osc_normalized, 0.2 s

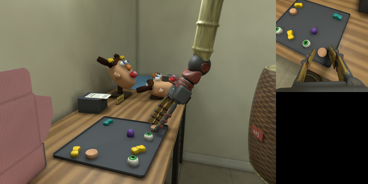R 486 -184 33, 56 9 -82, 17 -98 1, 54. Camera 533 557 360, 3 -97 -26, -100 -4 0

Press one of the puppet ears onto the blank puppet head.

[0.001, -0.001, 0.003, 0.000, 0.000, 0.000, 0.60]
